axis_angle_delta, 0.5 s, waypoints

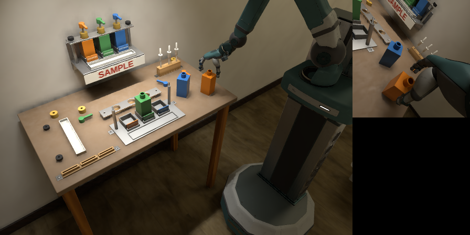R 198 -450 968, 1 0 -100, 25 -97 0, 84, tips 15 -3 124, 21 96 125, 4 97 125. Base. Camera 1050 369 1720, -46 -58 -67, -79 61 2

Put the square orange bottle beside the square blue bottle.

position: 0.1 0.0 -1.2; gripper: 7.4; thumb: 0.0 0.6 0.0; index: 0.0 -0.5 0.0; middle: 0.0 -0.5 0.0
base: 0.0 0.0 0.0
